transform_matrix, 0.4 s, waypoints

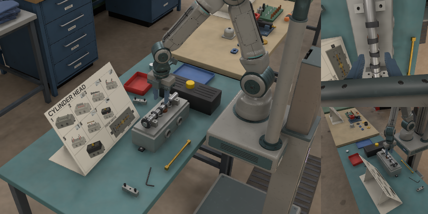R 408 203 179, 0 0 -100, -100 0 0, 41. Camera -290 1296 1144, 43 -66 -61, -84 -54 0
matrix: -0.005 -1.000 0.000 0.408 -1.000 0.005 0.001 0.203 -0.001 0.000 -1.000 0.179; gripper: 0.041

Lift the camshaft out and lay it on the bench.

matrix: -0.005 -1.000 0.002 0.411 -1.000 0.005 0.000 0.195 0.000 -0.002 -1.000 0.163
